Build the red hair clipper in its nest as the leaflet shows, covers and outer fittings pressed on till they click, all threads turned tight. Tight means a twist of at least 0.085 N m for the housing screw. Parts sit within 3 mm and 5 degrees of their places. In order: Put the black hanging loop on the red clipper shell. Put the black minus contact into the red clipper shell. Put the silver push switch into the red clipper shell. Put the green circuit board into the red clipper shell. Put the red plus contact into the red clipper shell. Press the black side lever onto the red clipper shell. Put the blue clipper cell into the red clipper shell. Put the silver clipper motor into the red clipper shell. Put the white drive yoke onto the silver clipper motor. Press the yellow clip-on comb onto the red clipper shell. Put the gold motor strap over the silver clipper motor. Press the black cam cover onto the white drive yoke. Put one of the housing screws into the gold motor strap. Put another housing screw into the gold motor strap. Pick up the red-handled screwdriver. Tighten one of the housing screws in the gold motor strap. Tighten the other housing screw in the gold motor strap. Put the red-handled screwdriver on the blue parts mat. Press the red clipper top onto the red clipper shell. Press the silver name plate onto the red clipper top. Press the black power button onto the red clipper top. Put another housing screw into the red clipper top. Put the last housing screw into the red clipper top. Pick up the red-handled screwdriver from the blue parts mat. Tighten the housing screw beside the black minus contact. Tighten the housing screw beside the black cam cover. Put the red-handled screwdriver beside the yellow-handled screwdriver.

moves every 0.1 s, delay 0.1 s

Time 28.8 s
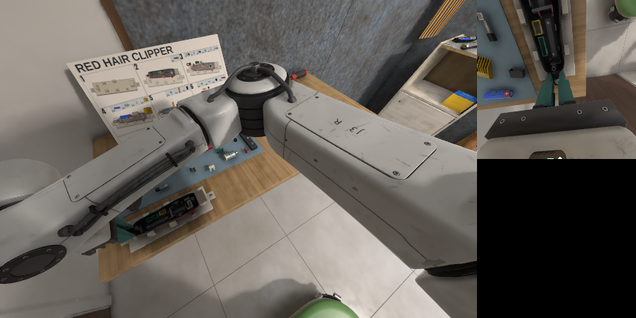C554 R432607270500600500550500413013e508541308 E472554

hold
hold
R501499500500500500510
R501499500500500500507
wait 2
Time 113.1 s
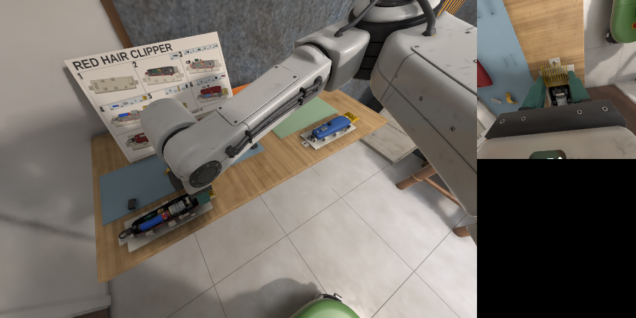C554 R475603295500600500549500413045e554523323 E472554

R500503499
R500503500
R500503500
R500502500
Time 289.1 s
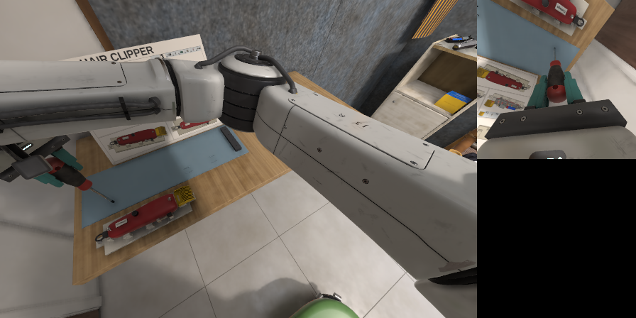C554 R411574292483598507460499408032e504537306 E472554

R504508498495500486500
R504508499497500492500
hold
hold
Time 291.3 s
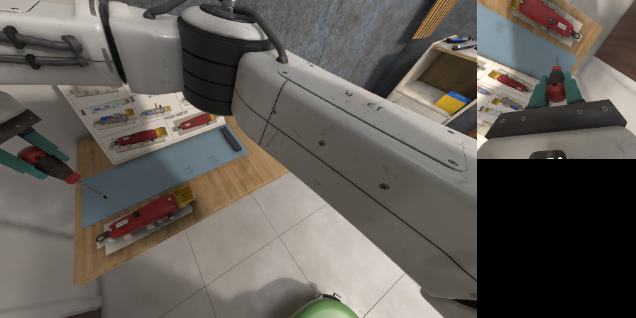C554 R412563292500600500461500408031e496521300 E472554

R505486493500462500500e502492501
R505496491500454500500e502499502
R505500491500450500500e506492503
R506499491500449500500e508492504
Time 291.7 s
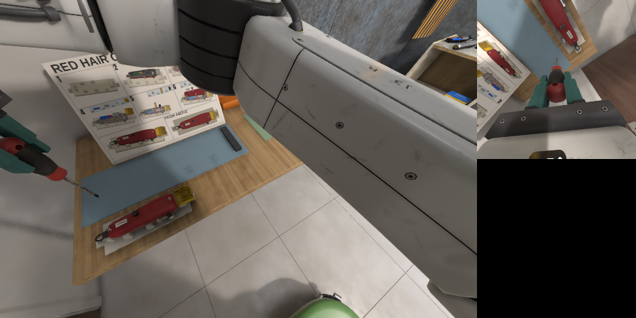C554 R414557289500600500512500401031e497516300 E472554

R506499491500449500500e504497503
R506500490500449500500e503503503
R506499490500449501500e504504504
R506499491500449501500e505503504
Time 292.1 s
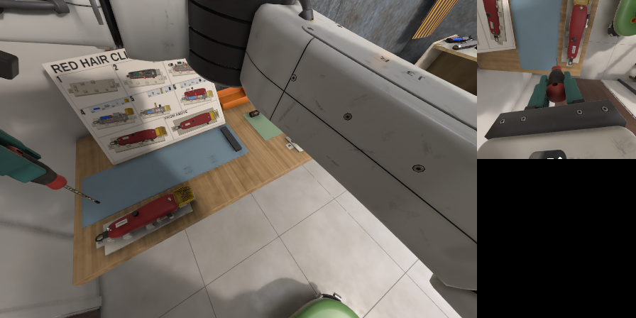C554 R416557285499600500577500436031e499514302 E472554

R506500491500450501500e502504503
R506500490501450500500e502505502
R506499490501449501500e504493502
R505499490501449501500e505490502
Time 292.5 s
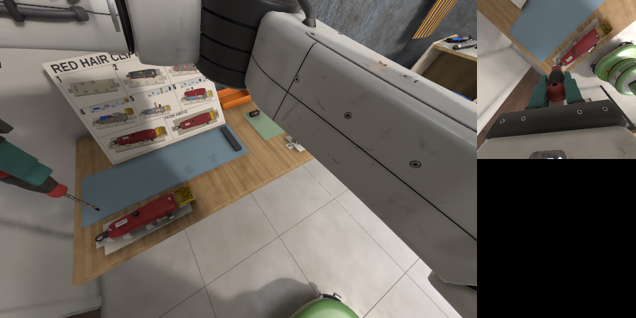C554 R419557281498600500600502505031e501516303 E472554

R506499491501449501500e502498502
R506500491501449500500e502504502
R506499491501449500500e502505502
R506499490501449501500e501505502
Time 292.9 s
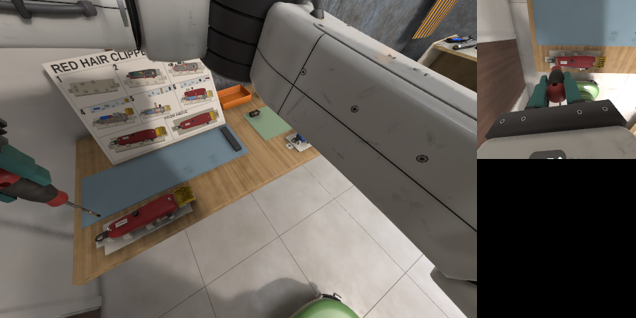C554 R421557277498600500569502572031e502514304 E472554

R506500490501449501500e501507502
R506503491501452501500e501506502
R504508493501463500500
R502513496500477500500
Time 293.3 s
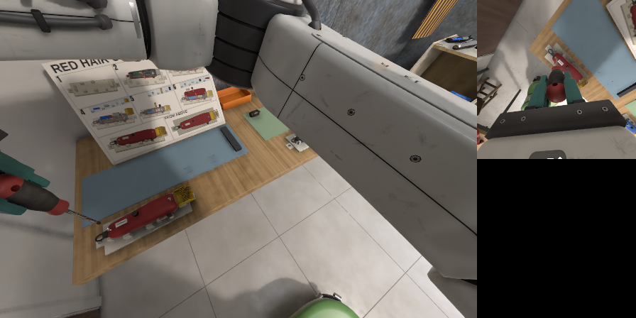C554 R423557273497600499502501600031e503517305 E472554

R501511497500489500500
hold
hold
R500499500500500500500
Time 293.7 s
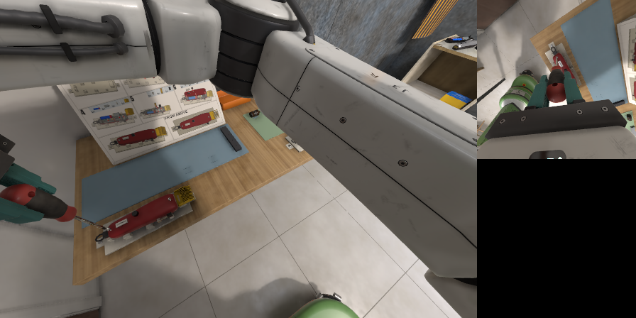C554 R424561271497600499481500598031e503520306 E472554

hold
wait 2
R501503500
R501505500
R500506500
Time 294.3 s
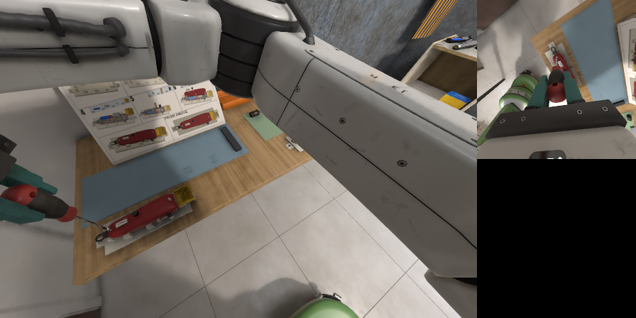C554 R424562272497600499481500598031e503520306 E472554

R500504500
R500504500
R500503500
hold
hold
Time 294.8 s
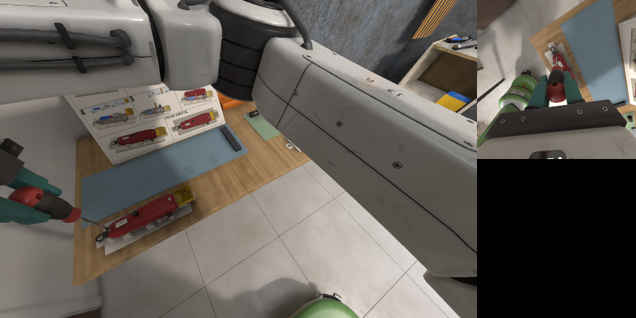C554 R424564272497600499481500598031e503522306 E472554

R500503499500524501500e500497500
R500502498500548501500
R499502498500558500500
R498502499500560500500e496496497
